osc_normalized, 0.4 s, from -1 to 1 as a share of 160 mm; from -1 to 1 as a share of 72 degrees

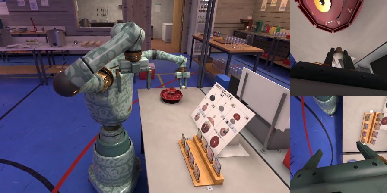R 323 -374 420, 1 0 -100, 85 53 1, 110. L 487 330 154, 18 -33 -93, 88 47 1, 28. Base. Camera 550 -1024 715, -24 87 -44, 96 27 0

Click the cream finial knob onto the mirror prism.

[0.000, 0.000, 0.000, 0.000, 0.000, 0.000, -1.00, -0.452, 0.267, 0.132, 0.000, 0.000, 0.000, 1.00, 0.000, 0.000, 0.000]
